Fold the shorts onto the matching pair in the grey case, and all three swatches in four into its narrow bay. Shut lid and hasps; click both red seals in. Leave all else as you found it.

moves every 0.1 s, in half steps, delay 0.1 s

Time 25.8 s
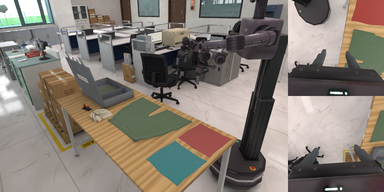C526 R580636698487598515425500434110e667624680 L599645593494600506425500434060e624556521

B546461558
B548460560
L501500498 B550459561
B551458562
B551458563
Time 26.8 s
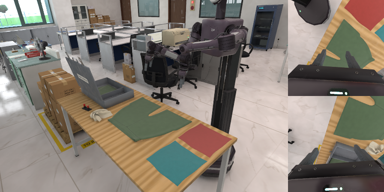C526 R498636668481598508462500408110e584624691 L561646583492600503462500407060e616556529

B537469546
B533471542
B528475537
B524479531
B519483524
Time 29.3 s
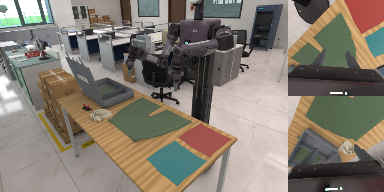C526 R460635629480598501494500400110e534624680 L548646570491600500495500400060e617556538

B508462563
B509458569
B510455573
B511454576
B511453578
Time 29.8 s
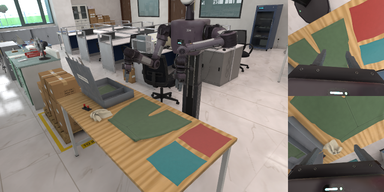C526 R454635604480598496519500402110e513624671 L554646568491600498520500402060e629556554

B511452579
B511452579
B510454577
B510456573
B509458569
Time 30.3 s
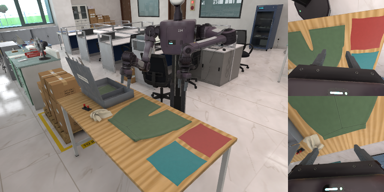C526 R455636573482598490548500412110e492624654 L562646568493600496548500412060e638556577

B508461564
B507464558
B506469551
B505474543
B504479534
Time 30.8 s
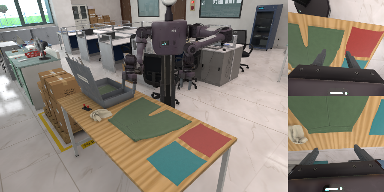C526 R463636549485598486567500426110e480624637 L568646570494600494567500426060e639556596

B503485526
B502491516
hold
hold
hold
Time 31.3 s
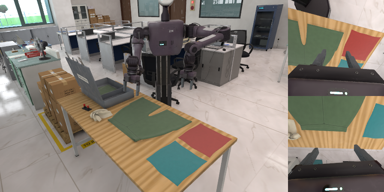C526 R468636541486598485573500432110e477624630 L570646571494600493573500432060e639556603

hold
hold
hold
R499500502
R501506503e500506496 L501506503e498508499
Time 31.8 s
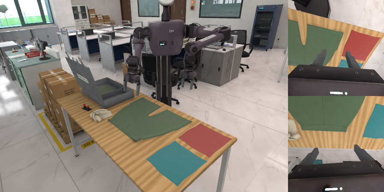C526 R468636541486598485573500432110e477624630 L570646571494600493573500432060e639556603

R501518503e500518496 L501520503e498522499
R501532503e500532496 L501532503e496536498
R501544503e499540497 L501544503e496544498
R501554503e500542500 L501554503e496550498
R499546502e498540499 L501548503e496546498
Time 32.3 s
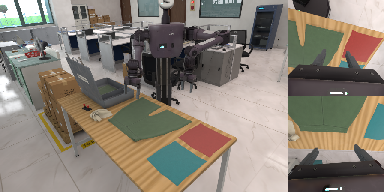C526 R468643541486598485573500432110e477630630 L570653571494600493573500432060e639563603

R499538502e498538495 L501538503e496542498
R501534503e501538494 L501534503e498540499
R500536504e501538494 L501536503e496540498
R501538503e500538496 L501540503e496542498
R501540503e498538495 L499540502e496542498
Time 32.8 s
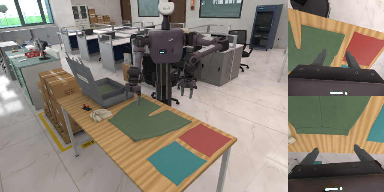C526 R468655541486598485573500432110e477642631 L570665571494600493573500432060e639575603

R501538503e498538495 L499538502e496542498
R499538502e500538496 L501538503e498540499
R499532502e500536491 L501532503e498536499
R501520503e501530489 L501520503e498528499
hold
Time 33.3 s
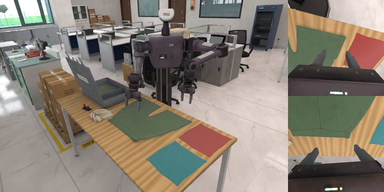C526 R468666541486598485573500432110e477653631 L570676571494600493573500432060e639586603

hold
hold
hold
hold
R503514486501502498492 L502506496500502500497
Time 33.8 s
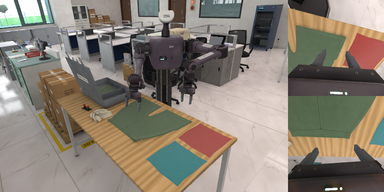C526 R468667541486598485573500432110e477655630 L570677571494600493573500432060e639587603

R503530468505504496478 L503514490501504498494
R506546454506506494500 L504526484504506497500
R507556445506506492463 L506536480504508497492
R508562447506508492500 L507542483502508496500
R508564455506508492460 L505544487502508496496
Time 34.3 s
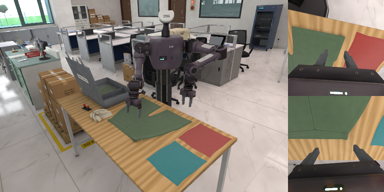C526 R469677531490599490570500429099e478651623 L571682567496600496570500429049e637590601

R508566464506508492500 L506548489502506496500
R505568469506508492474 L505554491502506496496
R504570480506508492500 L503558495504508497500
R505570487504506493495 L502558496504508497500
R503570495503504495500 L502564501501506498500e472530492
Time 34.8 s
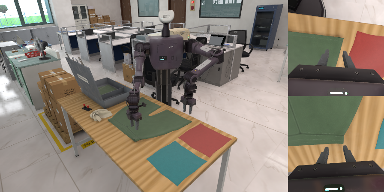C526 R470696521497600498564501423044e480644613 L572697563499600499565500424041e631597599

R502570501502502496500 L501566503e472528492
R500560504501502498500 L501558503500502500500e477532497
R500544504 L501546503e480528499
R501522503 L501524503
hold
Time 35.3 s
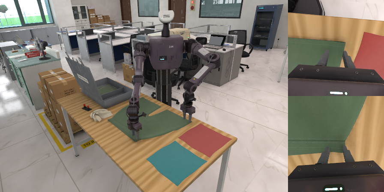C526 R471713520500600501562500422040e480640609 L572713563500600500562500422041e625604598

hold
L501498503
hold
hold
R503496504
R503494504 L502498501
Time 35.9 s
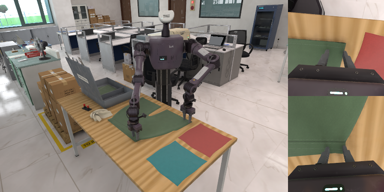C526 R471714520500600501562500422040e480639608 L572714563500600500562500422041e625605598

R503494504
R503496504
hold
hold
R500500504 L501500503
R500502504 L501504503
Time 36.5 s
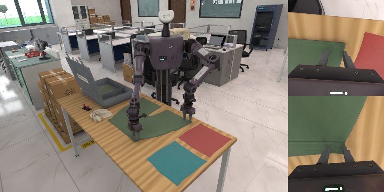C526 R471714520500600500562500422040e480640609 L572714563500600500562500422041e625604598

R501504503 L501506503
R501504503 L501506503
R500502504 L499506502
R502502505 L499506502
L501506503
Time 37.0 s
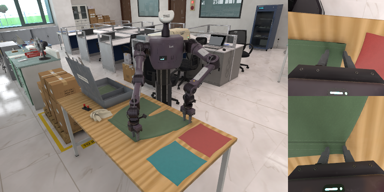C526 R471716520500600501562500422040e480639608 L572716563500600500562500422041e624606598

R500500504 L501506503
R500500504
R500500504 L502502501500500500497
R503500504 L502500501500500500496
L501500503500500500508
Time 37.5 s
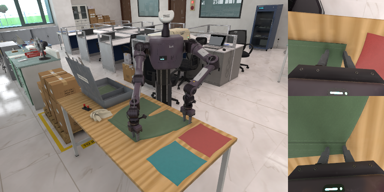C526 R471716520500600500562500422040e480639608 L572717563500600500562500422042e624606598

hold
R500498504
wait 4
R502500505 L501502503
R502502505 L502504501
R502502505
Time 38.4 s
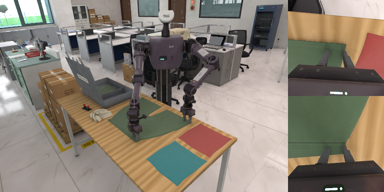C526 R471717520500600500562500422040e480638608 L572717563500600500562500422040e624606598

R501502503
hold
R500504504 L501504503
hold
L502506501
hold
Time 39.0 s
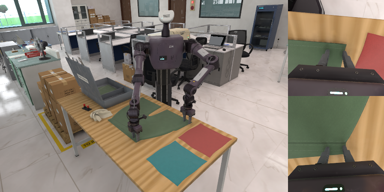C526 R471717520500600500562500422040e480638607 L572717563500600500562500422040e624607598

R500502504500500500493 L501504503498498499493
R499502506 L498504504
R498504508500500500490 L497506505500500500490
R497504510 L496504507
R497502510500500500493 L499504506501500498493
R497504510 L498506508
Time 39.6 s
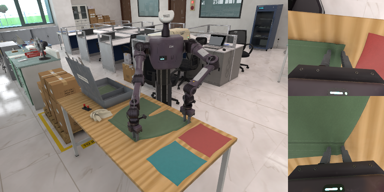C526 R471717520500600500562500422030e480639608 L572717563500600500563500422030e624607598

R495504509500500500495 L498506508498500499496
R495504509 L498506508
R495504509500500500495 L498506508500500500494
R495504509 L497506510
R497504510500500500495 L498506508500500500496
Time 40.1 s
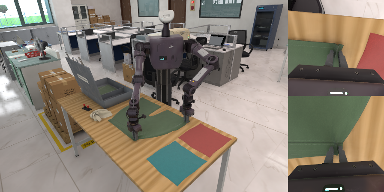C526 R470717521500600500562500422014e480640609 L571717564500600499562500422014e623607598

R496504512 L498506508
R495506509502500501497 L498506508500500500497
R495506509 L497506510
R495504509 L498506508
L498506508503500499500
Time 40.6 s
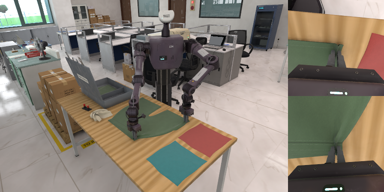C526 R469717522500600500563500422006e480641610 L570717565500600499562499422006e624607598

hold
R497506505
hold
hold
R497504505 L500504504
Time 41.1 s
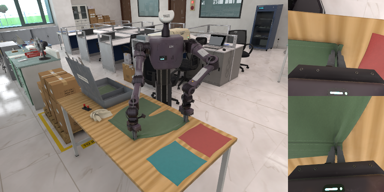C526 R469717522500600500563500422006e480641610 L570717566500600500563500422006e623607598

hold
L500506504
hold
hold
R497506505
hold
L500504504
hold
L500506504
R497504505
hold
hold
hold
R497506505 L500504504
hold
hold
L500506504
R497504505
hold
hold
R497506505
L500504504
hold
R497504505
hold
L500506504
R497506505
hold
L500504504
R497504505
L500506504
hold
hold
R497506505
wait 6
L500504504
hold
R497504505
L500506504
hold
R497506505
hold
hold
hold
R496496507 L498492508
